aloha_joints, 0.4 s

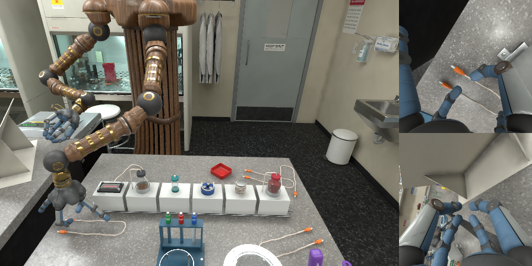R joints 43 54 -124 124 -21 -87 -70, 620 -21 210, 89 8 -45, -45 27 -85, 30, tips 0 -25 179, 25 0 179, 0 25 179, -25 0 179. L joints 44 59 -90 60 63 -75 46, 773 381 29, -1 -1 -100, -89 -45 1, 34, tips 0 27 163, 145 0 158, -1 -27 163, -146 0 157. Torso joints 490. Base. Camera 1072 1204 812, -73 -50 -47, -57 82 2
[0.768, 1.031, -1.562, 1.045, 1.094, -1.317, 0.800, 0.18, 0.000, 0.027, 0.163, 0.145, 0.000, 0.158, -0.001, -0.027, 0.163, -0.146, 0.000, 0.157, 0.757, 0.949, -2.158, 2.169, -0.365, -1.521, -1.227, 0.15, 0.000, -0.025, 0.179, 0.025, 0.000, 0.179, 0.000, 0.025, 0.179, -0.025, 0.000, 0.179, 0.490, 0.000, 0.000, 0.000]

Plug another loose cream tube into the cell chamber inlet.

[0.765, 1.024, -1.562, 1.037, 1.087, -1.305, 0.797, 0.18, 0.000, 0.027, 0.162, 0.145, 0.000, 0.158, -0.001, -0.027, 0.163, -0.145, 0.000, 0.158, 0.757, 0.949, -2.159, 2.169, -0.366, -1.521, -1.227, 0.15, 0.000, -0.025, 0.179, 0.025, 0.000, 0.178, 0.000, 0.025, 0.179, -0.025, 0.000, 0.179, 0.490, 0.000, 0.000, 0.000]
